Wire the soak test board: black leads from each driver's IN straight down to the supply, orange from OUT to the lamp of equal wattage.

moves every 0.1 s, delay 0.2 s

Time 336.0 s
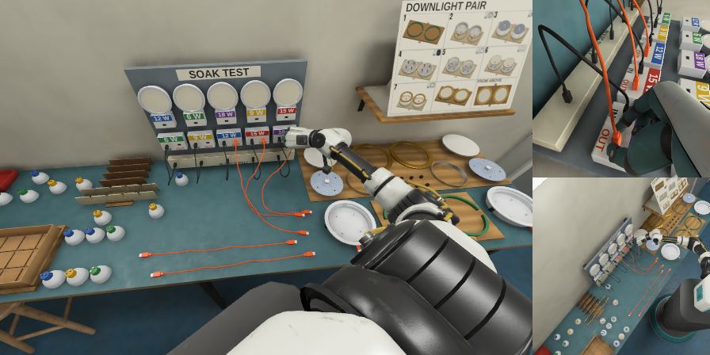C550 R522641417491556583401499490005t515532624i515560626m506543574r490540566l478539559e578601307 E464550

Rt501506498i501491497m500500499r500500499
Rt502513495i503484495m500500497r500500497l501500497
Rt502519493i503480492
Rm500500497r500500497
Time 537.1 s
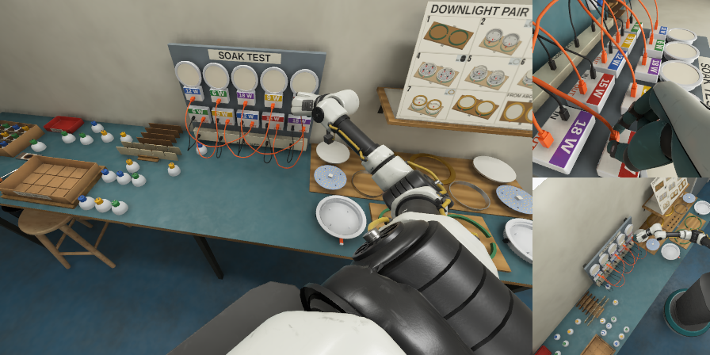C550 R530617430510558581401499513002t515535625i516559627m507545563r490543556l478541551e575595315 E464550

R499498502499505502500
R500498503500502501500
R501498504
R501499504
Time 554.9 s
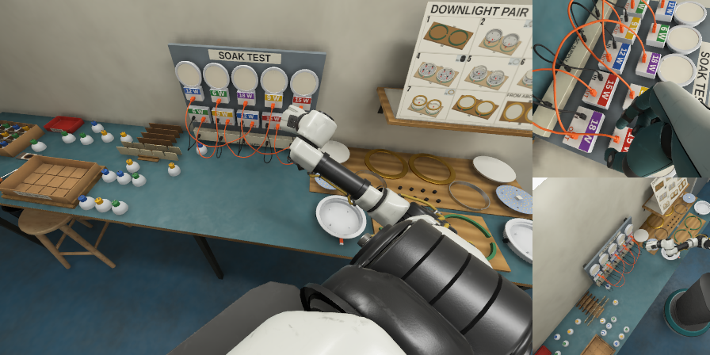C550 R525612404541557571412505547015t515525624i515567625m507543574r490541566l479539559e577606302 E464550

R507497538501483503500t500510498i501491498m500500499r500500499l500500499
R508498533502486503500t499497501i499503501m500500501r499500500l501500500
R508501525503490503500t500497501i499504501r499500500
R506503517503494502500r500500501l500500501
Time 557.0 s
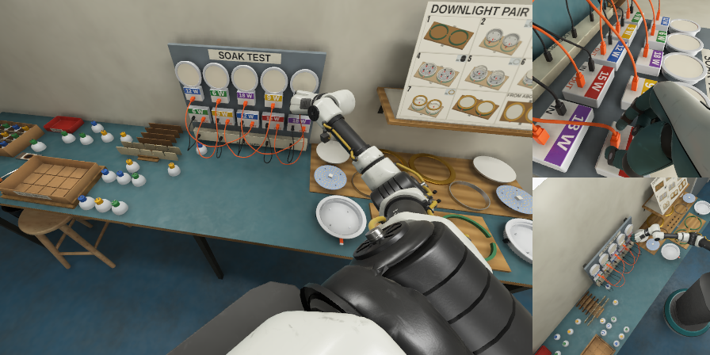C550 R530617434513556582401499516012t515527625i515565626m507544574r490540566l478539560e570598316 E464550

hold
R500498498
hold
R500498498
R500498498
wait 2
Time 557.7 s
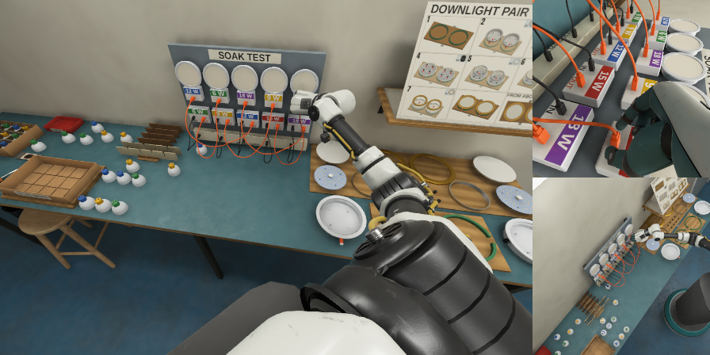C550 R530617434513556582401499516012t515527625i515565626m507544574r490540566l478539560e570598316 E464550

Rt500506500i501494500
hold
Rt500505500i501494500
Rt500505500i501494500
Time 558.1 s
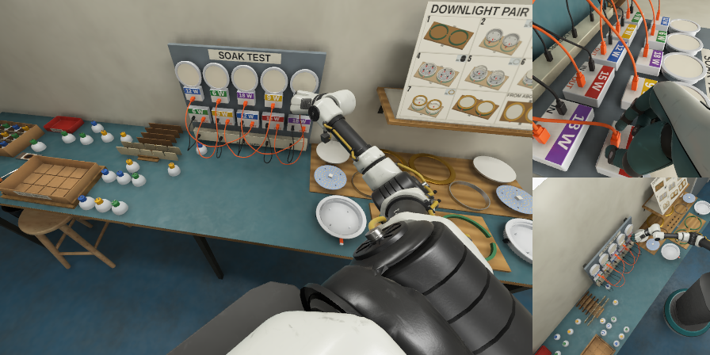C550 R530617434513556582401499516008t515530625i516563626m507544574r490540566l478539560e570598316 E464550

Rt500500499i500494500
Rt501512496i502488495m500500499r500500498l501500499
Rt502524490i504477488m500500497r500500497l501500497
Rt504534484i506470482
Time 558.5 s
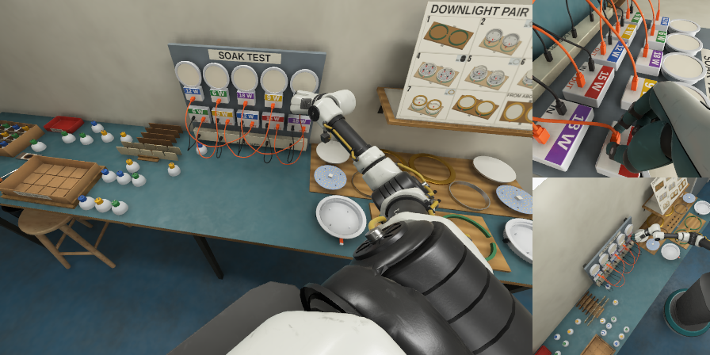C550 R530617434513556582401499516003t515532625i516558627m507544574r490540566l478539560e570598316 E464550

Ri505471484m500500497r500500497l501500497
Rm500500497r500500497
Rt504532485m500500497r500500497l500500498
Rm500500497r500500497l500500498
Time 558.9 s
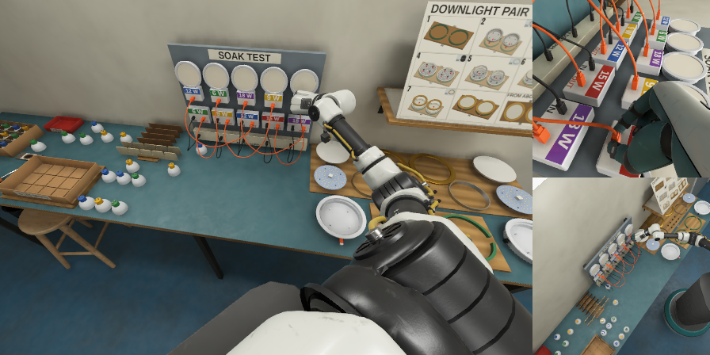C550 R530617434513556582401499516001t515534624i517557625m507544570r490540563l479539556e570598316 E464550

R500497498
R501497500m500500497r500501497l500501498
R501497501
R501497503m500500497r500501498l500501498
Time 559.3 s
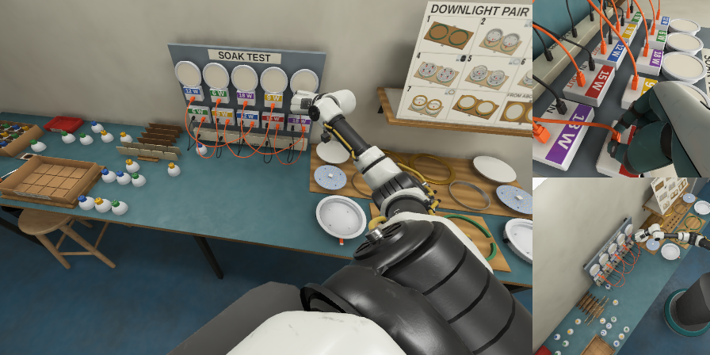C550 R530617434513556582401499516001t515535624i517557625m507544567r490540560l479539554e570598316 E464550

R502498504
R502498505m500501498r499501498l500501499
R502498505
R502498505
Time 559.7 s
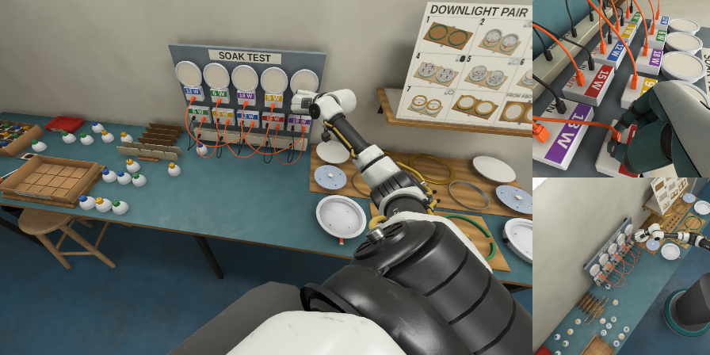C550 R531617435512556582401499515001t516535624i517557625m507544564r490541557l478541552e570598318 E464550

Ri505470484r500502499l500501499
hold
hold
R501498503t501516494i502484493r500499500
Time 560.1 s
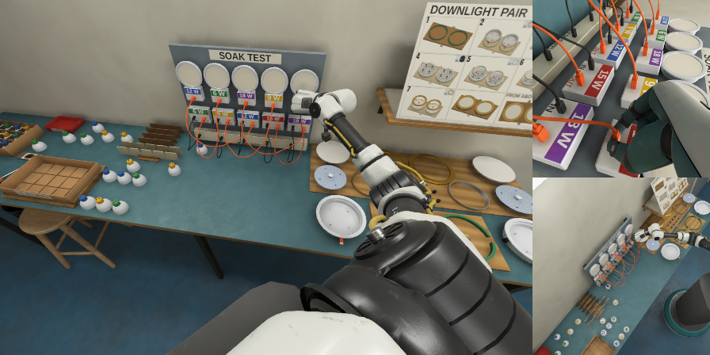C550 R531617436512556582401499515001t516535623i517557625m507545563r490543556l478542551e570598318 E464550

R501498501t501500500i501500500l500499501
R500498500500500500500t500498500i500502500
R499497499t500496500i500503500
R499497498t499489500i499509499m500499503r500499502l501500501
R499496497t499479500i499522499m500499505r500499504l501499504
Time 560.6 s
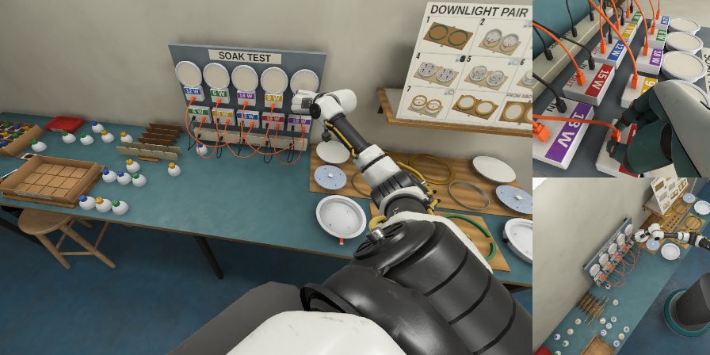C550 R531617435512556582401499515003t517534624i517560626m507545563r490542556l478541551e570597317 E464550

R498495494t499483501i499518500m500500506l501499503
R498494492i499510500m500500506r500499506l501498505
R499492489m500500506
R498489487r500500504l500499504
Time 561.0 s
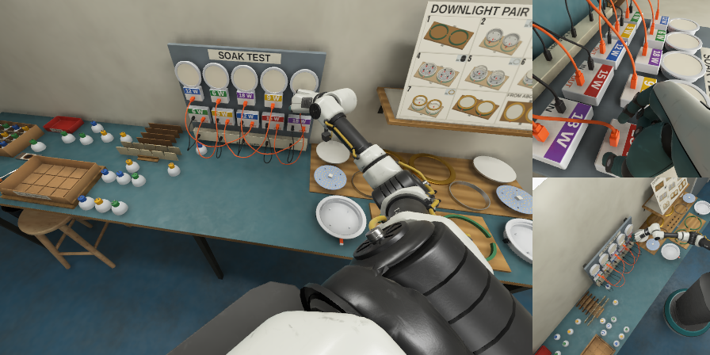C550 R530616434512557582401499515030t515516624i516579625m507544568r490541559l478540554e571597316 E464550

R497487483500501500500r500500502l500500502
R496484479500503500500r500500502
R495482474500508500500
R493480469500512500500r500500501
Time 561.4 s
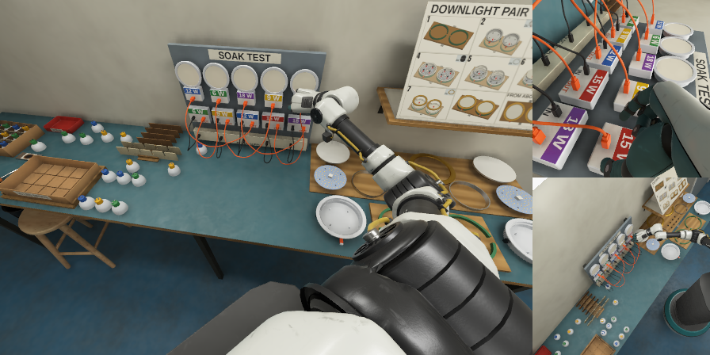C550 R530613429513556582401499516034t515513624i515580625m507544574r490540564l478539559e577594314 E464550

R492481464500516500500
R492482460500518500500
R493484459500518500500
R494486458500519500500
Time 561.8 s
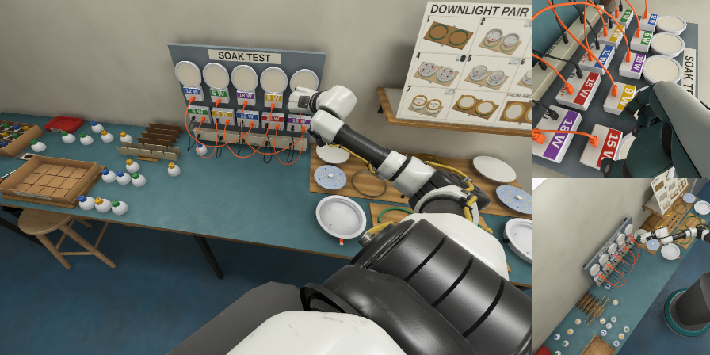C550 R528605416526556578405500532034t515513624i515580625m507544574r490540566l478539559e586589309 E464550

R495490458500519500500
R495493458500518500500
R495495461499516500500
R495497464499513500500
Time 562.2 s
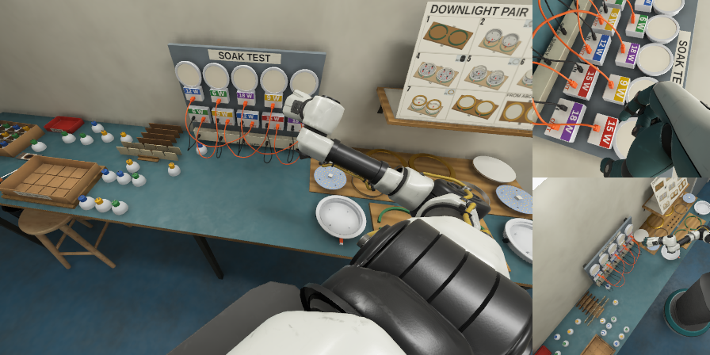C550 R526600399545556569417499555034t515513624i515580625m507544574r490540566l478539559e584595306 E464550

R496498470
R498499477
R499500487499501499500
R499500496
